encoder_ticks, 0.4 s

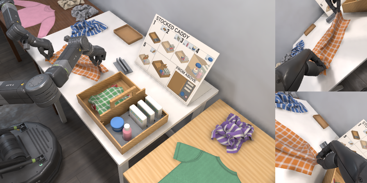R joints 133 53 -119 98 91 -53 30, 584 -256 940, -1 0 -100, 96 27 -1, 0, tips 15 38 125, 24 49 125, 6 50 125, -10 43 56, -22 42 51. L joints 115 22 -95 126 65 -86 97, 416 -4 899, 0 0 -100, -99 17 0, 0, tips 13 -43 124, 22 -42 123, 6 -51 127, -10 -43 56, -22 -42 51. Torso joints 177. Base. Camera 148 -1125 1805, 42 50 -76, 78 -63 1
3559,2648,691,3162,3086,1447,2393,0,15,38,125,24,49,125,6,50,125,-10,43,56,-22,42,51,3360,2297,971,3480,2790,1070,3151,0,13,-43,124,22,-42,123,6,-51,127,-10,-43,56,-22,-42,51,177,0,0,2048

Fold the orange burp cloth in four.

3562,2663,691,3167,3085,1442,2388,0,20,76,104,18,31,116,5,33,115,-10,44,55,-21,41,51,3354,2289,967,3473,2783,1074,3149,0,21,-80,103,18,-31,117,4,-29,113,-10,-43,56,-21,-42,51,177,0,0,2048
